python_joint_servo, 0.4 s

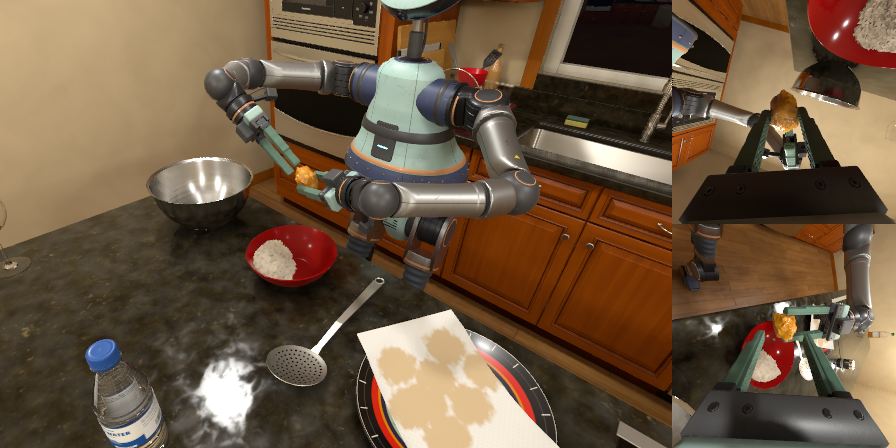R joints 96 31 -87 75 -43 73 -125, 482 -16 215, -20 74 -65, 33 67 66, 57. L joints 71 39 -70 80 145 -68 -54, 470 33 186, -21 -94 -27, 92 -9 -39, 41. Torso joints 388. Camera 1008 558 576, -64 -53 -55, -66 75 4
right.servo_j([1.670, 0.544, -1.517, 1.315, -0.751, 1.273, -2.180])
right.gripper.move(0.057)
left.servo_j([1.243, 0.686, -1.223, 1.391, 2.533, -1.183, -0.948])
left.gripper.move(0.041)
torso.move(0.388)

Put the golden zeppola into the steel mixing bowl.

right.servo_j([1.615, 0.487, -1.539, 1.368, -0.801, 1.156, -2.144])
right.gripper.move(0.054)
left.servo_j([1.244, 0.686, -1.224, 1.393, 2.532, -1.182, -0.946])
left.gripper.move(0.039)
